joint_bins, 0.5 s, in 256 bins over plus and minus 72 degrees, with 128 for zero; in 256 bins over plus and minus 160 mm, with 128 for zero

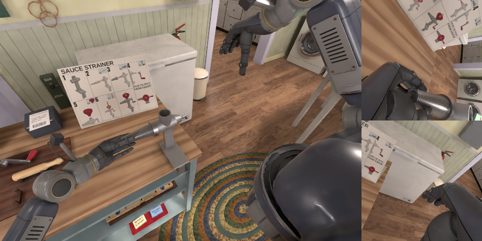R joints 84 93 -44 98 85 -95 27, 423 -406 380, 12 7 -99, 97 -23 10, 96, tips 15 -12 123, 21 106 124, 4 106 125, -13 107 122, -28 104 102. L joints 42 38 -78 99 61 -39 98, 492 -67 154, 0 -100 1, -79 1 61, 24, tips 15 -30 124, 20 -69 126, 4 -68 125, -12 -62 122, -28 -64 109. Torso joints 557. Base. Camera 95 -34 601, 61 -36 -71, -51 -86 0

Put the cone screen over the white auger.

128 128 128 128 128 128 128 255 128 128 128 128 128 128 128 128 128 128 128 128 128 128 128 133 154 82 119 159 208 72 24 127 135 133 129 124 130 128 127 128 128 128 128 128 128 128 128 128 128 128
